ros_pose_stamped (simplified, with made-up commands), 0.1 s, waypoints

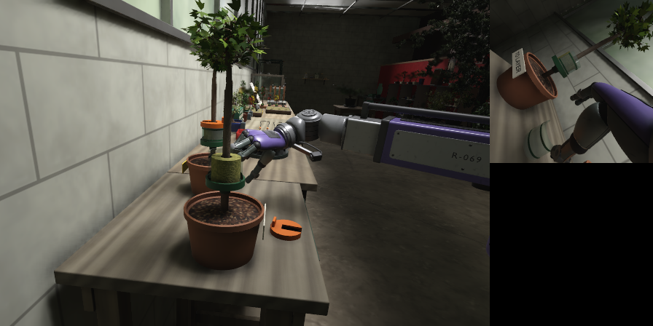R 699 -5 968, 56 29 -77, 32 78 53, 90, tips 15 -5 122, 24 99 120, 7 100 123, -8 32 78, -18 32 70. Base. Camera 507 596 1180, 27 -92 -29, -95 -30 5
pose: {position: {x: 0.6986, y: -0.0047, z: 0.9676}, orientation: {x: 0.240, y: 0.910, z: 0.228, w: 0.249}}
gripper: {position: 0.0897}
thumb: {thumb_x: 0.0150, thumb_y: -0.0051, thumb_z: 0.1221}
index: {index_x: 0.0241, index_y: 0.0995, index_z: 0.1205}
middle: {middle_x: 0.0067, middle_y: 0.0996, middle_z: 0.1231}
ring: {ring_x: -0.0084, ring_y: 0.0317, ring_z: 0.0781}
little: {little_x: -0.0182, little_y: 0.0321, little_z: 0.0702}
base: {forward: 0.0000, left: 0.0000, turn_left: 0.000}

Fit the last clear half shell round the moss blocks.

pose: {position: {x: 0.6980, y: -0.0120, z: 0.9555}, orientation: {x: 0.188, y: 0.911, z: 0.195, w: 0.312}}
gripper: {position: 0.0905}
thumb: {thumb_x: 0.0151, thumb_y: -0.0058, thumb_z: 0.1220}
index: {index_x: 0.0241, index_y: 0.0995, index_z: 0.1207}
middle: {middle_x: 0.0068, middle_y: 0.0998, middle_z: 0.1231}
ring: {ring_x: -0.0086, ring_y: 0.0308, ring_z: 0.0768}
little: {little_x: -0.0177, little_y: 0.0325, little_z: 0.0703}
base: {forward: 0.0002, left: 0.0001, turn_left: 0.000}
